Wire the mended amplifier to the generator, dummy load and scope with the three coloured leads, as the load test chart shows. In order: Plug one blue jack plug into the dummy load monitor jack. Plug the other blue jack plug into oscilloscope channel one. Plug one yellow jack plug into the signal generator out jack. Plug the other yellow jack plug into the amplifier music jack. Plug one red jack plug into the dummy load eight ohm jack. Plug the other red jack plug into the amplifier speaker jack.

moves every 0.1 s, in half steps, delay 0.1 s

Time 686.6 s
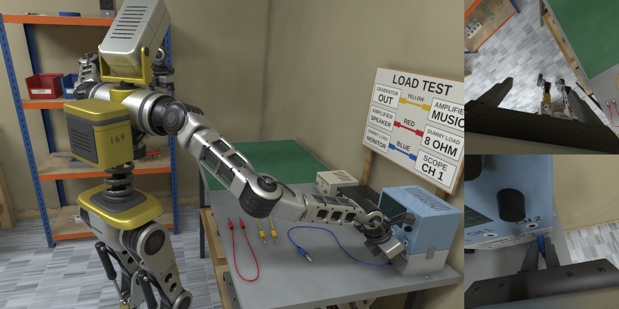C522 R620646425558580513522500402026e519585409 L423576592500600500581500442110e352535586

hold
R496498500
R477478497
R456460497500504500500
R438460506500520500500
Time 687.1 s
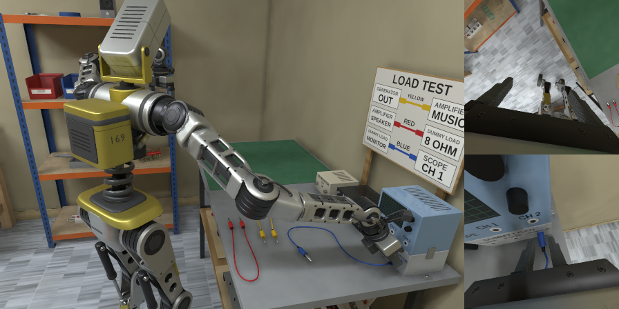C522 R617643425559580513522500402028e516584406 L423576592500600500581500442110e352536586

R431470515500540500500
R428480521501552498500
R424486523501556498500
R421490526501558498500
R420494528498558499500
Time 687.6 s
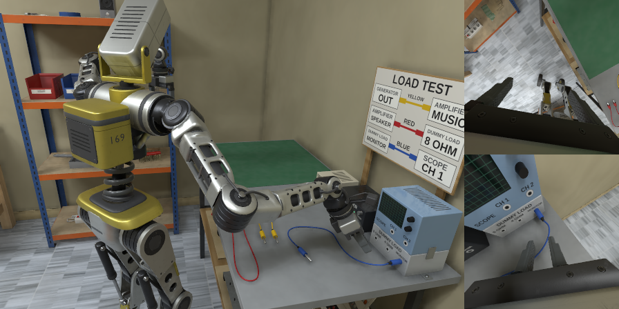C522 R597636430560579488480500402028e504588398 L423576592500600500581500442110e352535586

R419498530500558500500
R419500530500558500500
R420504528499558502500
R422508527499556502500
R422510527500556500500
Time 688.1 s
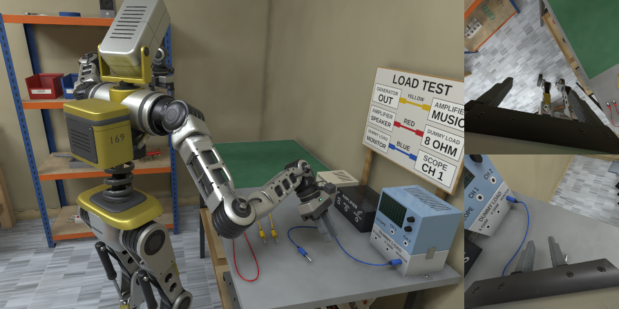C522 R575635437545579458432500426028e503597404 L423576592500600500581500442110e352535586

R425512531502556501500e531506532
R436510527501550503500e572436502
R448508518499540502500e582406496
R467504507499526502500e549438501
R487500502e517478502
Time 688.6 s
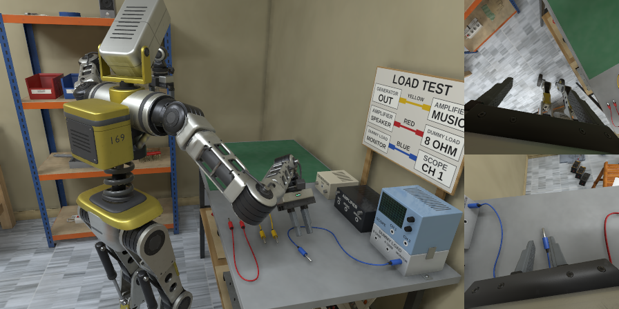C522 R557638444524579443408500462028e515590409 L423576592500600500581500442110e352536586

hold
hold
R503526495500498500500e507486499
R505550491e507488499
R503552490500498500500e499502502
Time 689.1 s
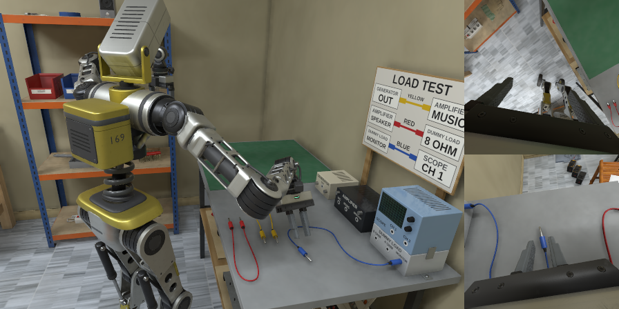C522 R557642443522579443407500464028e518586409 L423576592500600500581500442110e352536586

R504544493
R503538495
R502532496
R501518498
R500506500
